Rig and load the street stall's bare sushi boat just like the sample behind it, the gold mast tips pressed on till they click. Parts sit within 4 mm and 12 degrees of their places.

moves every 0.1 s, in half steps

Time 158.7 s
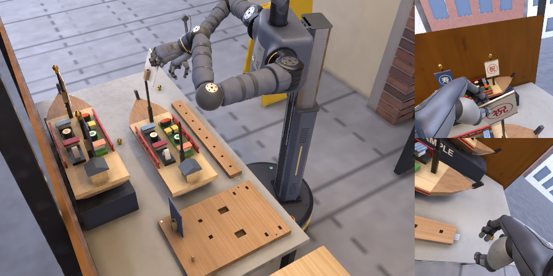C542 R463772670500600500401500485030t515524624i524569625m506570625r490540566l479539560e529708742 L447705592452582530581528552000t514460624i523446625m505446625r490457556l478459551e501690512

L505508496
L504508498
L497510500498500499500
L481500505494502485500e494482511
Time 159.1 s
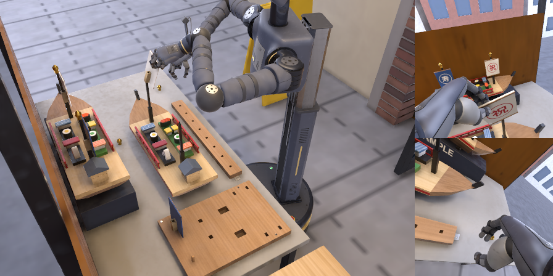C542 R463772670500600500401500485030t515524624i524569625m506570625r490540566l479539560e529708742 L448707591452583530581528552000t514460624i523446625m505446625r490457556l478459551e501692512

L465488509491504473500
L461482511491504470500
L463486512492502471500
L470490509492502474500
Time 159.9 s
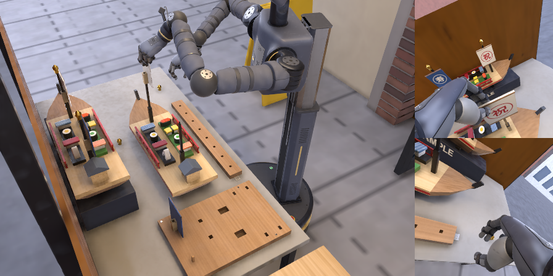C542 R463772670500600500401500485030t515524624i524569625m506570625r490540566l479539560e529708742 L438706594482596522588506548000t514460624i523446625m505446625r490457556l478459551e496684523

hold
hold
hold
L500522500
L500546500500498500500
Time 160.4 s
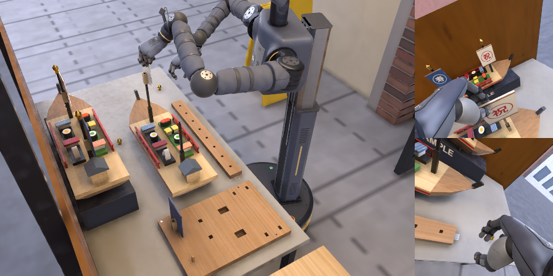C542 R463772670500600500401500485030t515524624i524569625m506570625r490540566l479539560e529708742 L438707594481596522588506548000t514460624i523446625m505446625r490457556l478459551e496685522

L500566500e499530494
L500576500500498500500e501532493
L501582498500498500500
L503580500500498500500i497512495
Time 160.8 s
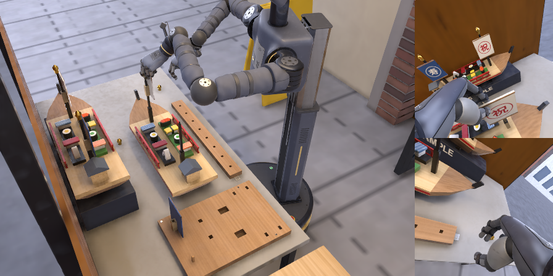C542 R463772670500600500401500485030t515524624i524569625m506570625r490540566l479539560e529708742 L438721594481596521587506549000t514460624i523446625m505446625r490457556l478459551e496693521

L502572501500498500500
L500558500500498500500
L500542500
L502528501
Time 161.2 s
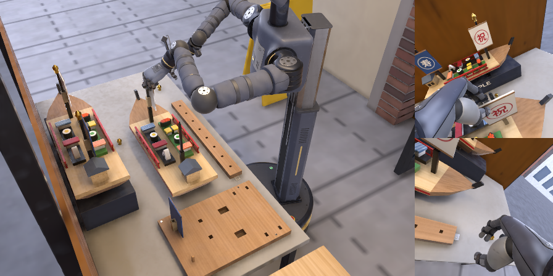C542 R463772670500600500401500485030t515524624i524569625m506570625r490540566l479539560e529708742 L438737594481596521586506550000t514460624i522446625m505446625r490457556l478459551e497701521

L502512501
hold
L501502498
hold
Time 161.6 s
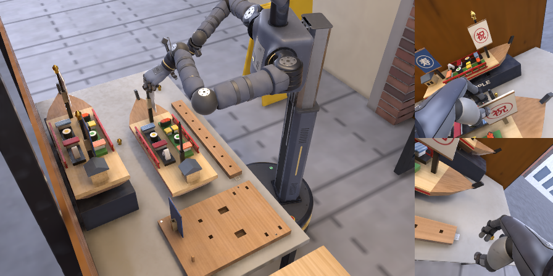C542 R463772670500600500401500485030t515524624i524569625m506570625r490540566l479539560e529708742 L438738594481596521586506550000t514460624i522446625m505446625r490457556l478459551e497702521

R496502502 Lt501485494i499509496m500507496
R481508511500494500500 Lt500495499i500503499m500503499
R460518522500488500500 Lt500501500i500499500m500499500
R439528536500482500500 Lt500502500i499498500m500498500
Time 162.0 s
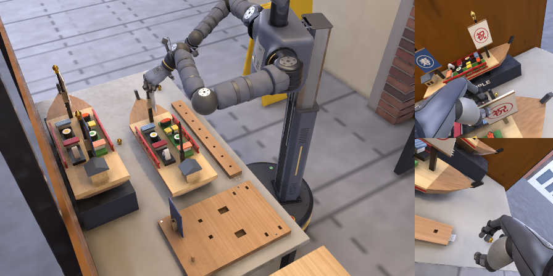C542 R458775673500600500402500479030t515524624i524569625m506570625r490540566l479539560e529708742 L439738594481596521586506550002t514462625i522445625m505445625r490457556l478459551e497702521

R423536544500478500500 Lt500503500i500496500m500496500
R416540549500476500500 Lt500504500i500496500m500496500
R418542547500476500500 L499496502t501505500i501495500m500495500r500502504l500500503
R426544543499476502500 L500478500m501496500r500501504l500501503e498482503
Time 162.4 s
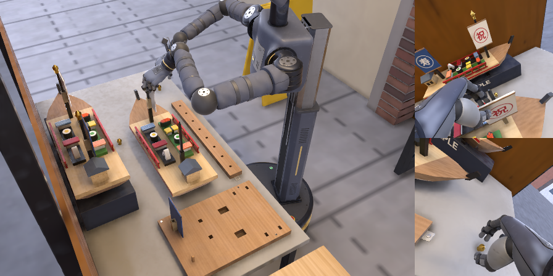C542 R442783682501600500407501464030t515524624i524569625m506570625r490540566l479539560e524712740 L438738594481596521586506550009t514465624i522441625m505441625r490458557l478459551e497702521

R436546539500478503500 L500456500i501498500r500502507l501502506e498470499
R459544526502484501500 L500444500i501499500m501499500l500501504
R480536512502490501500 L501442496r500500504l500500503
R494520505 L506452476498500499500r500500502l500500502
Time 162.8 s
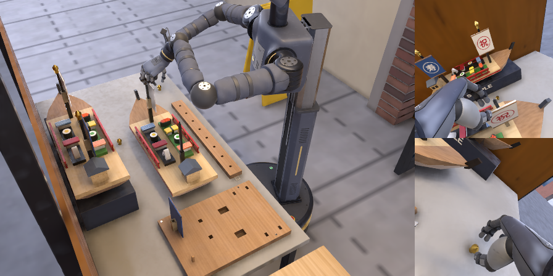C542 R432792688501600500412500452030t515524624i524569625m506570625r490540566l479539560e519717736 L438727594481596521586506550014t515467624i523439625m506439625r490459563l478460557e496695521

R499506502 L513470454t500503500i500497500m500497500r500500502
L518492428498500496500
L524512407496500495500r500500502l500500501e543506425
R501500498500498500500 L526524398495500496500e554506418
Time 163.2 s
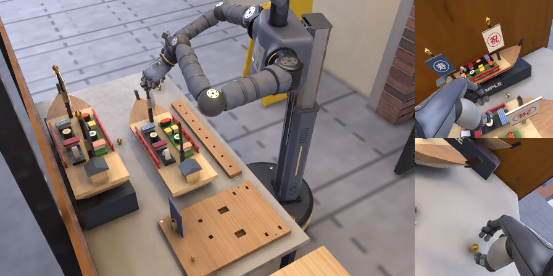C542 R432793689500600500412500452030t515524624i524569625m506570625r490540566l479539560e519718736 L443726577483597519586505550019t515470624i523436625m506436625r490459566l478460559e503695509

L527526397495500496500e561508421
R500500500 L526526398495500496500l501501501
L526526398495500496500
L526528398496500495500
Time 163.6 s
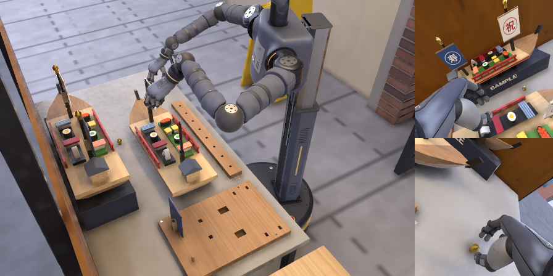C542 R432793689500600500413500451030t515524624i524569625m506570625r490540566l479539560e518718736 L448731554486598515587505550019t515470624i523436625m506436625r490459566l479461560e517697492

L526528398496500495500
L525528400495500496500e580504446
L525526400495500496500e578496455
L526526398494500495500
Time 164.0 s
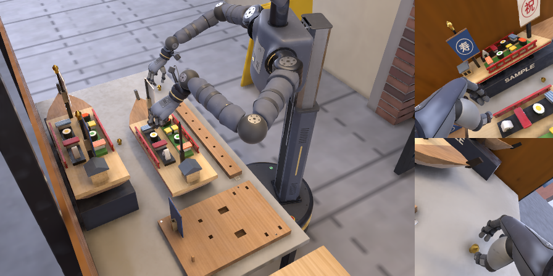C542 R432793688500600500413500451030t515524624i524569625m506570625r490540566l479539560e519718736 L454738532489599512587503550019t515470624i523436625m506436625r490459566l479461560e534699480

L526526398495500496500
L526528398495500496500
L526526398495500496500
L525526400495500496500
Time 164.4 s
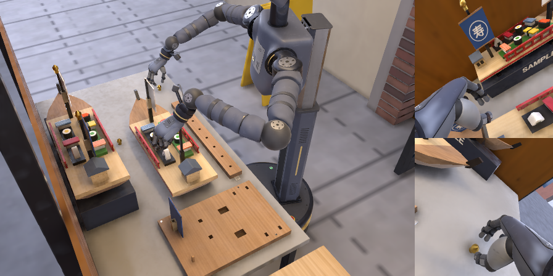C542 R432793688500600500413500451030t515524624i524569625m506570625r490540566l479539560e519718736 L459744509492599509587503549019t515470624i523436625m506436625r490459566l479461560e552700474

L525526400495500496500
L526528398495500496500
L526526398495500496500
L525526400495500496500
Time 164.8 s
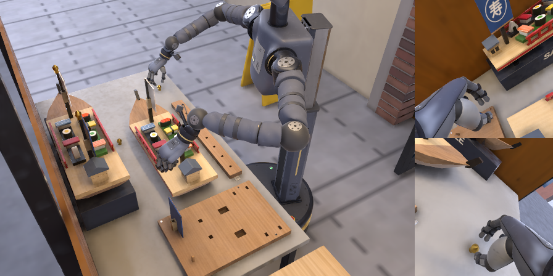C542 R432793688500600500413500451030t515524624i524569625m506570625r490540566l479539560e519718736 L465750487495600505587502549019t515470624i523436625m506436625r490459566l479461560e565699471

L525528400495500496500
L526528398495500496500
L525528400495500496500
L524534407495500496500
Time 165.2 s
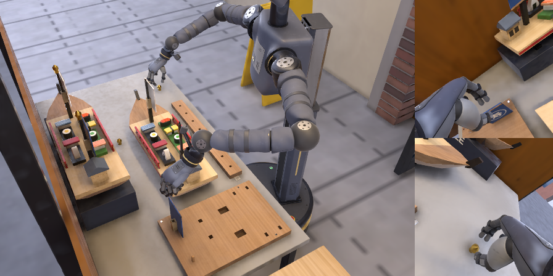C542 R432793688500600500413500451030t515524624i524569625m506570625r490540566l479539560e519718736 L470756465498600502587501549019t515470624i523436625m506436625r490459566l479461560e573698471

L521540420495500496500
L513540447497500498500
L506536472
L503520490498500499500
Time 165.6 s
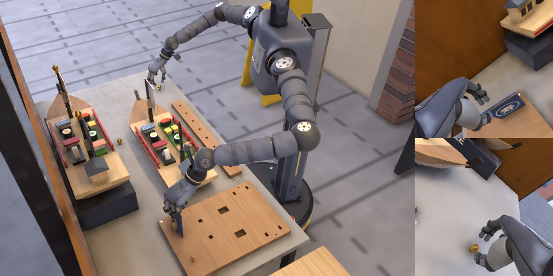C542 R432793688500600500413500451030t515524624i524569625m506570625r490540566l479539560e519718736 L473764454500600501587500549019t515470624i523436625m506436625r490459566l479461560e573699471

L501506498
hold
hold
hold
L498516503
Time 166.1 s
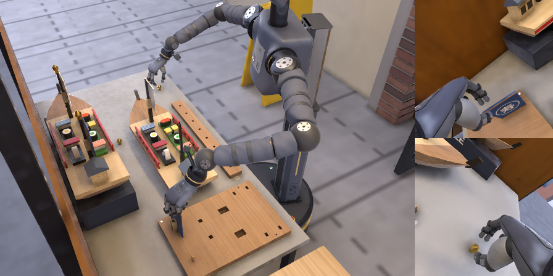C542 R432793688500600500413500451030t515524624i524569625m506570625r490540566l479539560e519718736 L473764454500600500587500549019t515470624i523436625m506436625r490459566l479461560e573699471

L495530504
L498536503
L500532500e491498498
L501518498
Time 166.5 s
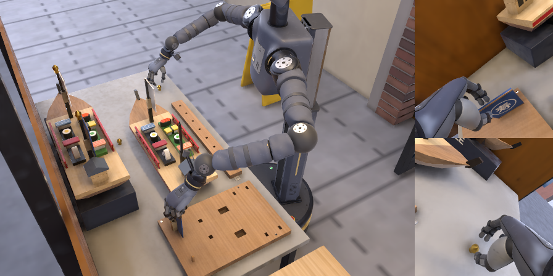C542 R432793688500600500413500451030t515524624i524569625m506570625r490540566l479539560e519718736 L473771455500600500587500549019t515470624i523436625m506436625r490459566l479461560e571700471

hold
hold
Lt500496500i500504500m500504500
L500500500t500495500m500505500
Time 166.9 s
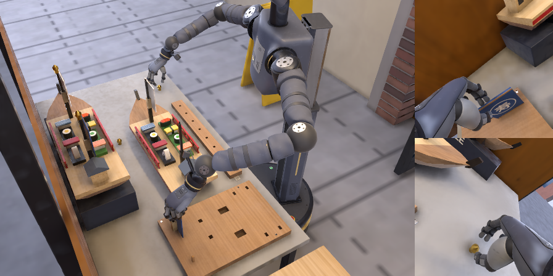C542 R432793688500600500413500451030t515524624i524569625m506570625r490540566l479539560e518718736 L473772455500600500587500549018t515470624i523437625m506436625r490459566l479461560e571700471

Li500505500
Lt500495500i500505500m500505500
Lt500496500i500505500m500505500
Lt500496500i500505500m500505500
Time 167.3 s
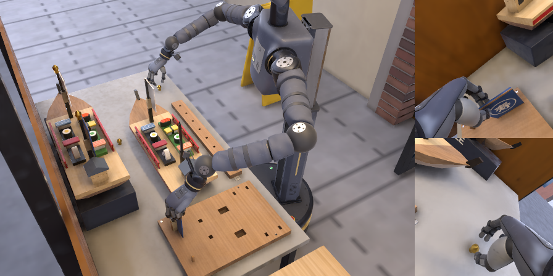C542 R432793688500600500413500451030t515524624i524569625m506570625r490540566l479539560e518718736 L473772455500600500587500549004t515463624i524444625m506444625r490459566l479461560e571700471

Lt500496500i500505500m500505500
Lt500495500i500505500m500505500
Lt501496498i500502499m500502499r500500499
Lt502487495i499505497m500504497r500500497l500499498
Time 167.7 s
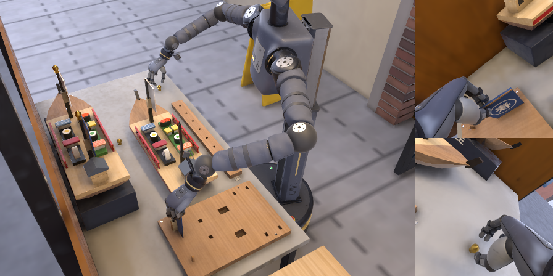C542 R432793689500600500413500451030t515524624i524569625m506570625r490540566l479539560e518718736 L473772455500600500587500549001t515462625i524446626m506446626r490459566l479461560e571700471

Lt503479491i498508496m500507495l500500497
Lt502479491i497509496m499509495r500500497l501500497
L500496500t502480492i497510496r500500497l501500497
L500482500r500500497
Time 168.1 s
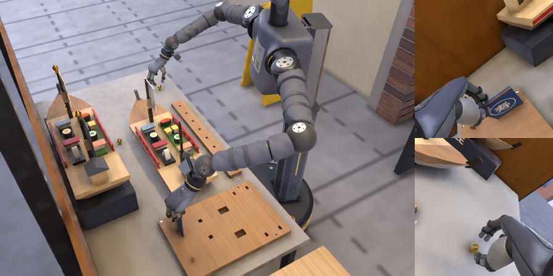C542 R432793688500600500413500451030t515524624i524569625m506570625r490540566l479539560e518718736 L473771455500600500587500549000t515460624i523446625m505446625r490459562l479461556e571700471

L500466500r500500497l500500498
L502456501r500500497l500500498
L503452502
L503438510502500504500r500499497l500499498
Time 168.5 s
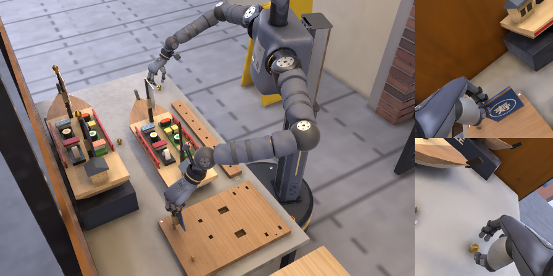C542 R432793688500600500413500451030t515524624i524569625m506570625r490540566l479539560e518718736 L473762455500600500587500549000t515460624i523446625m505446625r491460559l479461553e573698471

L504426524502500507500
L509416540503498510500
L511412557503498510500r499499498l500499499
L513416568503500510500
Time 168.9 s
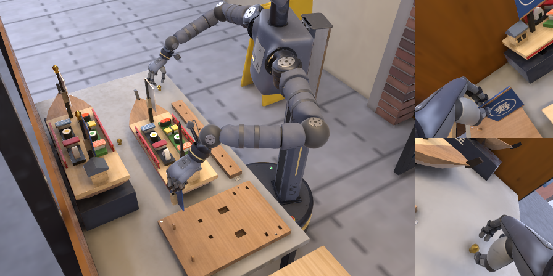C542 R432793688500600500413500451030t515524624i524569625m506570625r490540566l479539560e518718736 L474743465492600502587506550000t515460624i523446625m505446625r490458557l479459552e580696471

L512420573504500511500
L511424577504500511500
L514428579503500510500
L515428582504498511500
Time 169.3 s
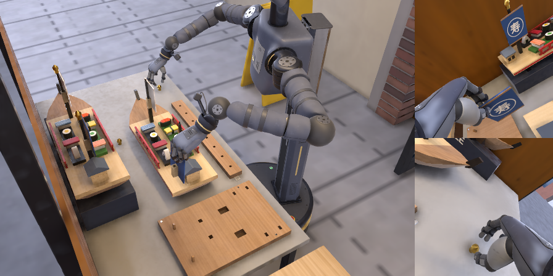C542 R432793688500600500413500451030t515524624i524569625m506570625r490540566l479539560e518718736 L477727482484599504586512550000t515460624i523446625m505446625r490458556l478459551e584694472

L513428581504498511500
L513428581505500509500
L513428581504500508500
L513428581503500510500
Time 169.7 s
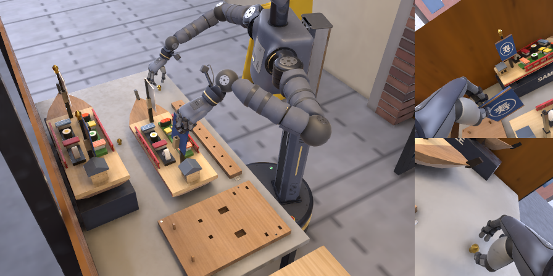C542 R432793688500600500413500451030t515524624i524569625m506570625r490540566l479539560e518718736 L480711500476597506584518551000t515460624i523446625m505446625r490458556l478459551e581693472

L513430581504500511500
L513442574504500508500
L511458564502500507500
L506484545502500507500e476492502
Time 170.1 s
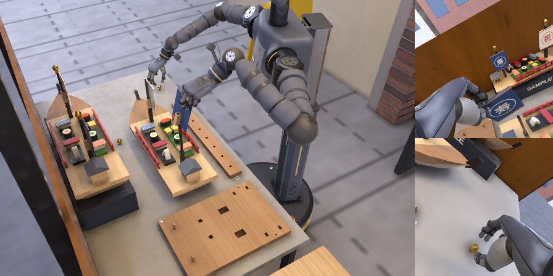C542 R432793689500600500413500451030t515524624i524569625m506570625r490540566l479539560e518718736 L482699516469595508583522552000t515460624i523446625m505446625r490458556l478459551e570692471

L503508525t501482492i498511495r500499499l500499499e496496499
L504510511e503498500
hold
hold
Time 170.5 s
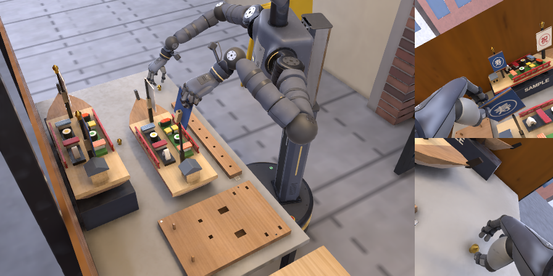C542 R432793688500600500413500451030t515524624i524569625m506570625r490540566l479539560e519718736 L483701518468595508582523552000t514460624i523447625m505446625r490457555l478458551e570691471

hold
R500478500 L491486511499498504500
R500456500 L484472521498496509500
R500450500 L482472526497496510500
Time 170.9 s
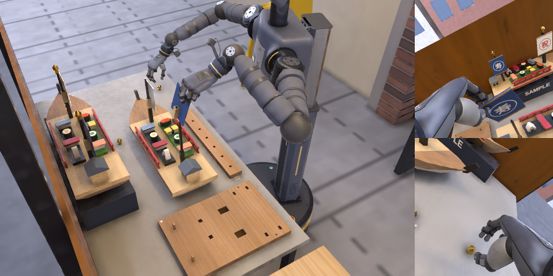C542 R432787689500600500413500451030t515524624i524569625m506570625r490540566l479539560e519716736 L480697521464593507580527553000t514460623i523447625m505446625r490457555l478458551e565690472

R503460500 L483480525498496509500
R500476500 L489488517499498507500
L496496505
hold
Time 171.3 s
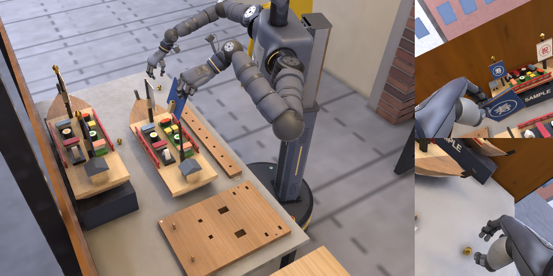C542 R432783689500600500413500451030t515524624i524569625m506570625r490540566l479539560e520714737 L478695524461592506579530554000t514460623i523447625m505446625r490457555l478458551e560689472

hold
hold
hold
B496500500
B483500500
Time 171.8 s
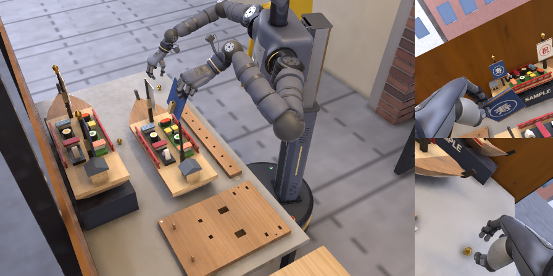C542 R432783688500600500413500451030t515524624i524569625m506570625r490540566l479539560e520714737 L479695523461592506578530554000t514460623i523447625m505446625r490457555l478458551e561689472

B468500498
B459501492
B459501489
B470501491
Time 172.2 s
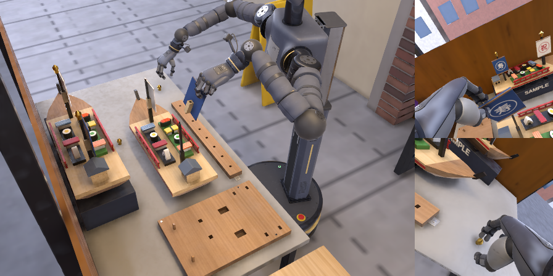C542 R447782689500600500413500450031t515524624i524569625m506570625r490540566l479539560e534714739 L497695525460592505578530555000t514460623i523447625m505446625r490457555l478458551e578689475

B487501492
hold
L482508496500500497500
Lt503481493i498510496m500510495
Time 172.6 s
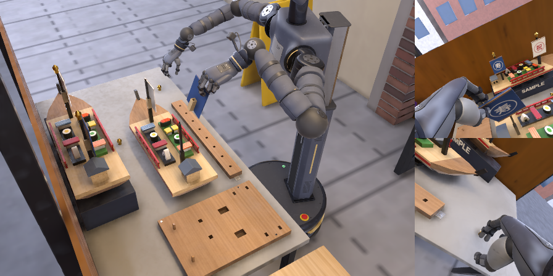C542 R451784693500600500412500452031t515524624i524569625m506570625r490540566l479539560e540714741 L496696527461592506579530553000t514460623i523447625m505446625r490457555l478458551e578689476

hold
hold
hold
hold
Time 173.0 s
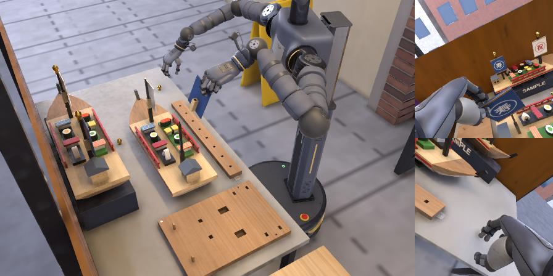C542 R451783692500600500413500451031t515524624i524569625m506570625r490540566l479539560e539714741 L498695527461592506579530554000t514460624i524447625m505446625r490457555l478458551e579689476

hold
hold
L486502489 B500500500
L463508476
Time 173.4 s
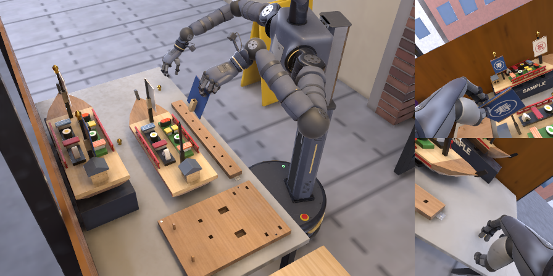C542 R451783692500600500413500451031t515524624i524569625m506570625r490540566l479539560e539714741 L497695526461592506579530554000t514460624i524447625m505446625r490457555l478458551e579690475

L443516466
L437520464
L454522472
L474520482500500503500
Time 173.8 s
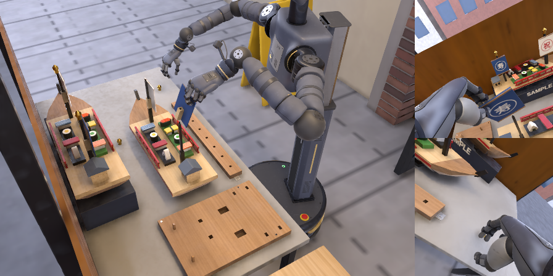C542 R451783692500600500413500451031t515524624i524569625m506570625r490540566l479539560e539714741 L485699519462592506579529554000t515460624i524447625m505446625r490457555l478458551e577692476

L491512493
L498504499
hold
hold
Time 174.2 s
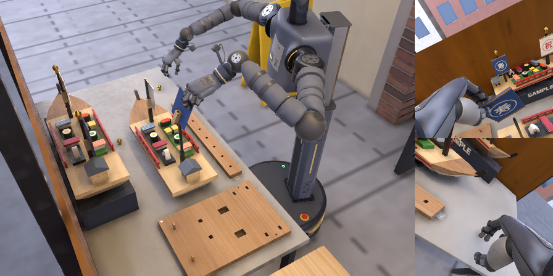C542 R451783692500600500413500451031t515524624i524569625m506570625r490540566l479539560e539714741 L483701518461592506579530554000t515460624i524447625m505446625r490457555l478458551e577692476

L506502505
L515506509500502500500
L519508512
L517508511500502500500
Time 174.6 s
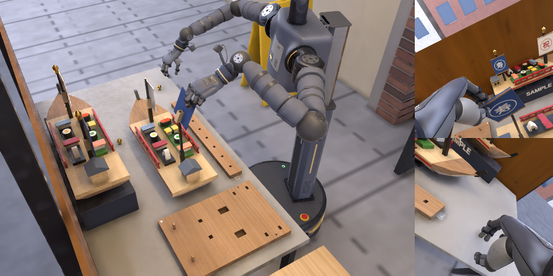C542 R451783692500600500413500451031t515524624i524569625m506570625r490540566l479539560e539714741 L485702519461592506579530553000t515460624i524447625m505446625r490457555l478458551e579693475

L509506507
L503504502
L502508501
L502512501
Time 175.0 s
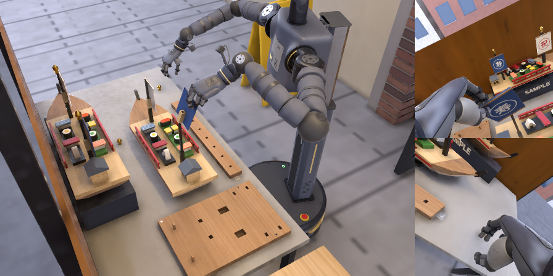C542 R451783692500600500413500451031t515524624i524569625m506570625r490540566l479539560e539714741 L487704521461592506579530553000t515460624i524447625m505446625r490457555l478458551e580693475

L503510500
L505508496
L504510498
L497510500500500497500
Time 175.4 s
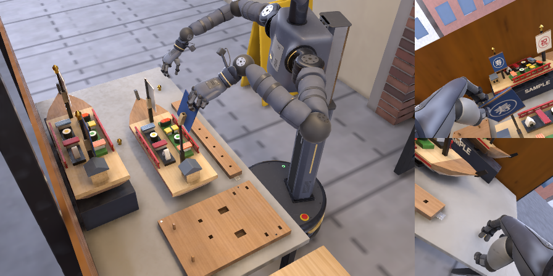C542 R451783692500600500413500451031t515524624i524569625m506570625r490540566l479539560e539714741 L488706520461592506579530553000t515460624i524447625m505446625r490457555l478458551e581694475

L481500505495502486500
L464488507492504474500
L459484511492504468500
L463488512491504470500e423474524
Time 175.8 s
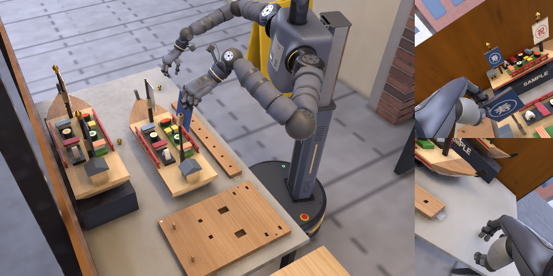C542 R451783692500600500413500451031t515524624i524569625m506570625r490540566l479539560e539714741 L482705522476597503585519550000t515460624i524447625m505446625r490457555l478458551e568692478

L471492511492502474500
L479496507493500479500
L489504504496500489500
L497510500
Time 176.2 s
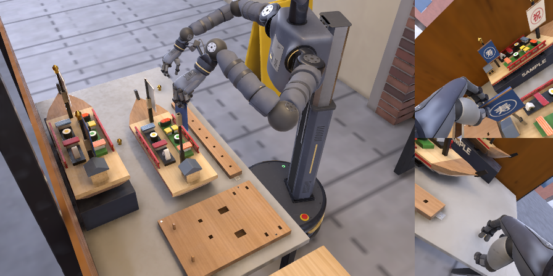C542 R451783692500600500413500451031t515524624i524569625m506570625r490540566l479539560e539714741 L478705523491600498587508548000t515460624i524447625m505446625r490457555l478458551e557688482

L501508498
hold
hold
hold
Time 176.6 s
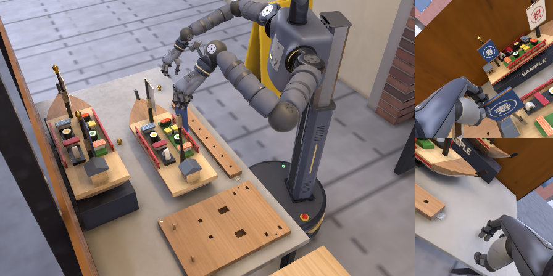C542 R451783692500600500413500451031t515524624i524569625m506570625r490540566l479539560e539714741 L478706523491600498587508548000t515460624i524447625m505446625r490457555l478458551e557688482

L500520500
L500544500
L501566498
L501578498
